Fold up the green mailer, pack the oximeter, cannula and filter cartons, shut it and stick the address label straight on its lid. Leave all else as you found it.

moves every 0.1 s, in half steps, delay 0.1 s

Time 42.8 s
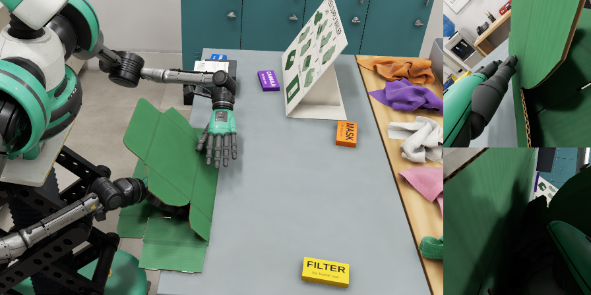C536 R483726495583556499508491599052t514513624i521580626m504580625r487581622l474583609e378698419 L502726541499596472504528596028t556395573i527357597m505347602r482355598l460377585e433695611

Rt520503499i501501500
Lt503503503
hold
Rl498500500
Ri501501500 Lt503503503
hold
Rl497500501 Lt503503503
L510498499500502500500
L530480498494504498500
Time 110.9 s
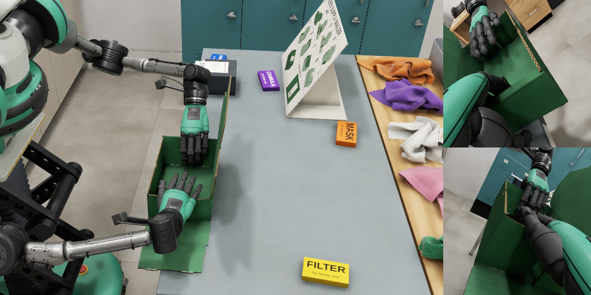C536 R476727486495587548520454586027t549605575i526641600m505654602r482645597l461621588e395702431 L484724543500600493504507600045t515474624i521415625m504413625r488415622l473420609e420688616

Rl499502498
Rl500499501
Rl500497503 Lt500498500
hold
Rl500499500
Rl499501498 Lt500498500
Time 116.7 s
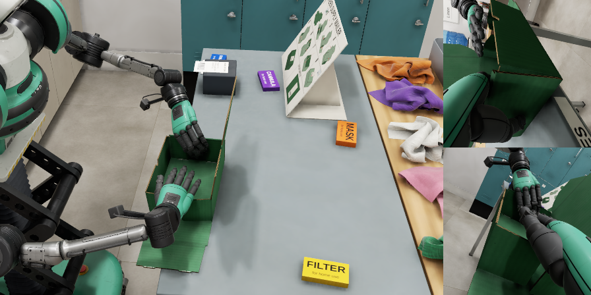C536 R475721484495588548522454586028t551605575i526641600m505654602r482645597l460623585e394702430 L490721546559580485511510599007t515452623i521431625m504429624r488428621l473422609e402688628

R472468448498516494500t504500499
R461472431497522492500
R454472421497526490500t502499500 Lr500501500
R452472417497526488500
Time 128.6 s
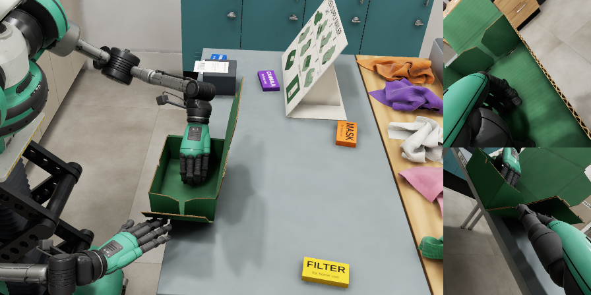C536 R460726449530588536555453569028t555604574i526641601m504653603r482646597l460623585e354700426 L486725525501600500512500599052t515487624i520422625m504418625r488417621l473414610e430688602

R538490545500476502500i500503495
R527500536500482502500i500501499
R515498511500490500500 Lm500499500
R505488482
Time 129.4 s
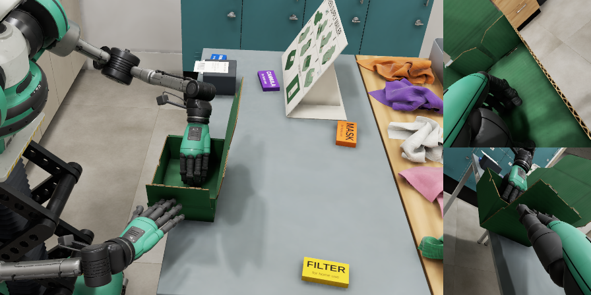C536 R467719451522588541541453578028t555604574i526641600m504653602r482646597l460623585e368698420 L486725525501600500512500599053t515488624i521422625m504417625r488417621l473414610e430688602

R487446439500508502500
R487424457500510502500i500501499
R492434479500508500500i501504495
R498468494m500500501
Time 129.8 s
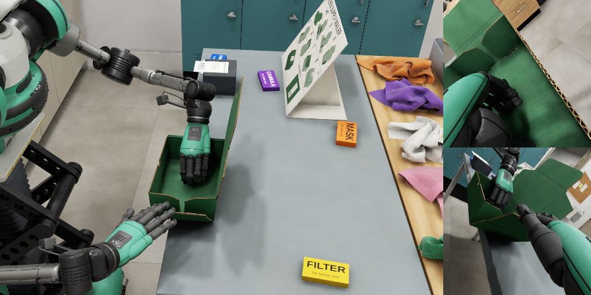C536 R464708439525588540546453575027t555604574i526639602m504654601r482646597l460623585e365694416 L486725525501600500512500599053t515488624i521422625m504417625r488417621l473414610e430688602

hold
R504502500i500503496
Rm500500499 L498524504
Rt504497502i500501499m500500499
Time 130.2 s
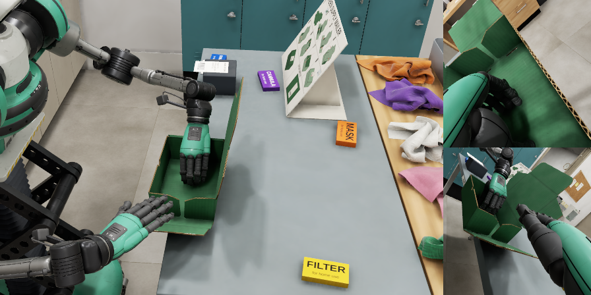C536 R463703438526588540547453575028t555604574i527641601m504654602r482646597l460623585e364694415 L486725525501600500512500599053t515487624i520422625m504417625r488417621l473414610e430688602

Rt520478513i498492508m500495505r500497503l500500501
Rt521449532i496480517m500481514r502488511l502496505
Rt497422544i495470520m500466518r504474519l506490511
Rt453408539i497477514m500464515r504468519l509488512
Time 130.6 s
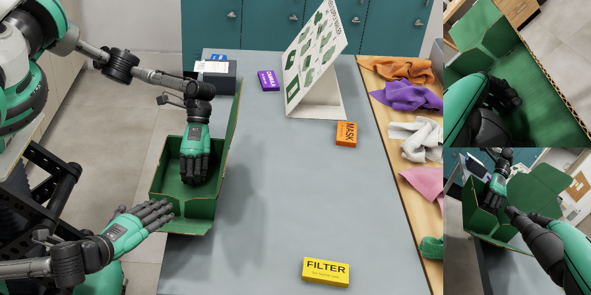C536 R463704438526588540547453575039t573586586i525633608m504646610r483641602l460623586e364694415 L486725525501600500512500599053t515487624i520422625m504417625r488417621l473414610e430688602

Rt445430521i498483508m500476507r503478511l509488510
Rt455458504m500486502r502485506
Rt480482497r501494502l503495504
Rt490493498l501497502
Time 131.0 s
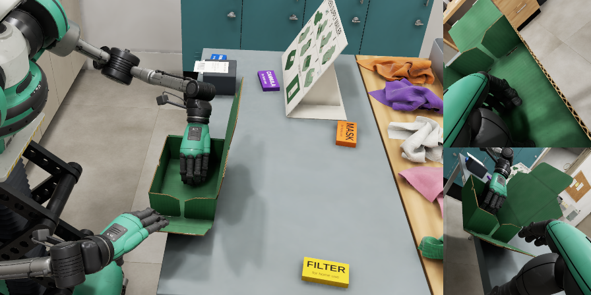C536 R463704438526588540547453575096t525495625i521607623m504610625r487611620l470608599e364694415 L486725525501600500512500599053t515487624i520422625m504417625r488417621l473414610e430688602

Rt496497499
Rt498500500i500497501m500498500r500498500l501497502
R510496495508502497500t499506501i500488501m500493500r500493500l501495503
R517492487517504491500t500511501i500483501m500488500r500488500l501491505
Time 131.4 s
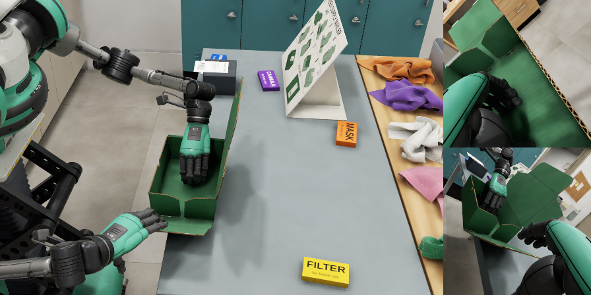C536 R463704438526588540547453575096t515488623i521605624m504606625r488607622l471605602e364694415 L486725525501600500512500599053t515487624i520422625m504417625r488417621l473414610e430688602

R519498486521506488500t500511501i500486501m500488500r500488500
R515512491519504488500t500512500i500494500m500488500r500488500l500494503
R512532497515502491500t500511500i500494500m500489500r500489500l500492503
R508548503512502493500i500494500m500498500l500491503
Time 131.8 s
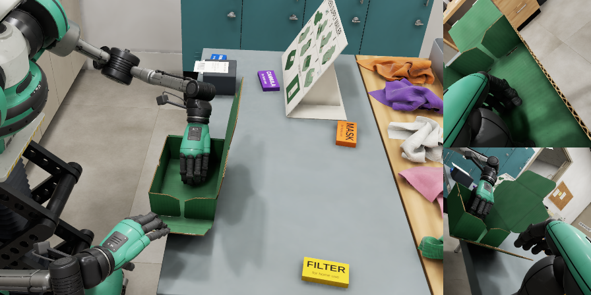C536 R466703436533580550545440566075t515501625i521589625m504592625r488593622l472596606e366697419 L486725525501600500512500599053t515487624i520422625m504417625r488417621l473414610e430688602

R506554506508500495500t500501500i500499500m500499500r500499500l500495502
R504554506506500496500t500501500i500499500m500499500r500499500l501500500
R505550508506500496500t500516499i500492500m500493500r500499500l500498500
R503548512506500496500t500502500i500499500m500497500
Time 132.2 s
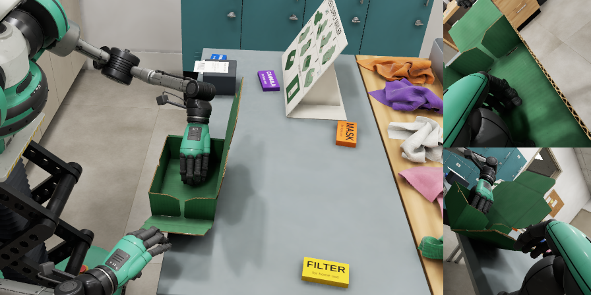C536 R467713437537575555542434562064t515507625i521585625m504588625r488587622l472590609e366701424 L486725525501600500512500599053t515487624i520422625m504417625r488417621l473414610e430688602

R506532524506500498500l499501499
R507514538504500498500l499503499
R510496547i500502500l500502499
R510486549500496500500l500503499e496504504
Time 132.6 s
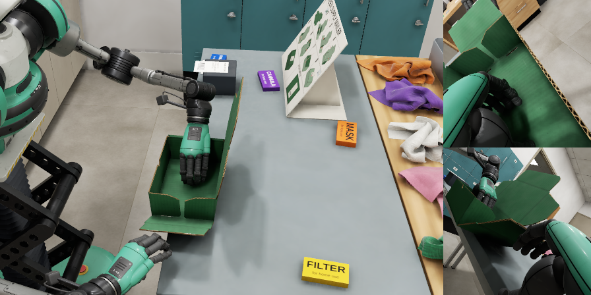C536 R468720442539571558540430559059t515510625i521583625m504584625r488585622l473585610e366704429 L486725525501600500512500599053t515487624i520422625m504417625r488417621l473414610e430688602

R511474543500492500500l500502499
R513464539500488500500l499504499
R515456541500486500500
R515454543500484500500
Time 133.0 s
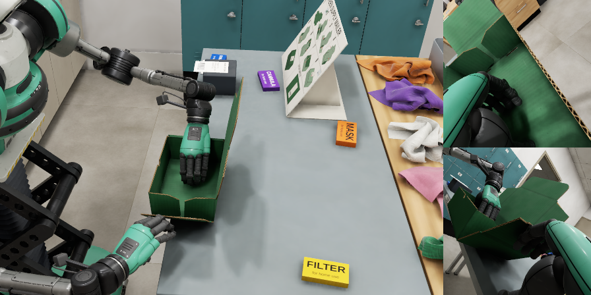C536 R470715451536571560537430561060t515509625i521584625m504584625r488585622l474583611e368705429 L486725525501600500512500599053t515487624i520422625m504417625r488417621l473414610e430688602

R515458543500480502500m499500500
R515464543500478502500
R518470545500474500500
R518472547498470500500
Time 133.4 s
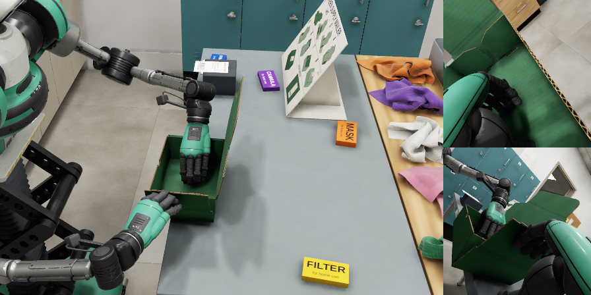C536 R472706461527572564528430566060t515509625i521584625m504584625r488585622l473585610e376703426 L486725525501600500512500599053t515487624i520422625m504417625r488417621l473414610e430688602

R515480535498478502500
hold
R502500502500498500500m501501501 L498524502
R502502500
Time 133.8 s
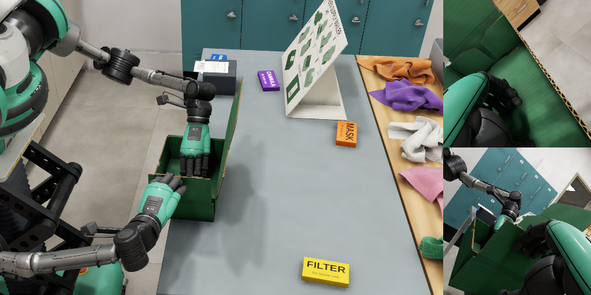C536 R474702468517572567519431570060t515509625i521584625m503584625r488585622l473585610e385702426 L486725525501600500512500599053t515487624i521422625m504417625r488417621l473414610e430688602

Rl499503499
R507500515500494500500m500501500
R513498533500484500500
R516498545500484500500l500502499
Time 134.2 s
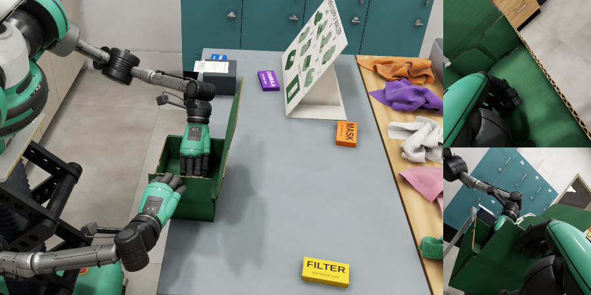C536 R474701469516572567517431570060t515509625i521584625m504585626r488585622l473585610e386702426 L486725525501600500512500599053t515488624i520422625m504417625r488417621l473414610e430688602

R514502547500488500500m500500499
R509508543i500501500
R507510538498498500500m500499500l499503499
R507514536496500500500i500502500
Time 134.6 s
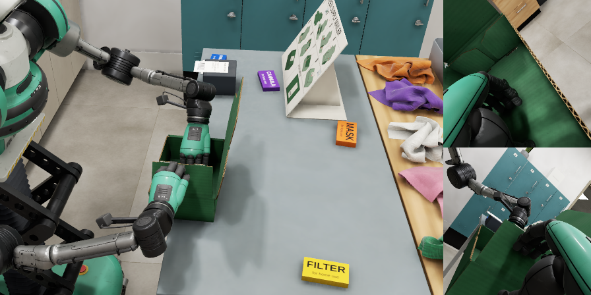C536 R476702478510572569510431571060t515509625i521583625m504585625r488585622l473584611e393702429 L486725525501600500512500599053t515488624i521422625m504417625r488417621l473414610e430688602

R507516534492500501500
R506522530486500501500i500504500
R506526526484502503500m500501500l500503499
R504532520480502504500i500501500l499504499
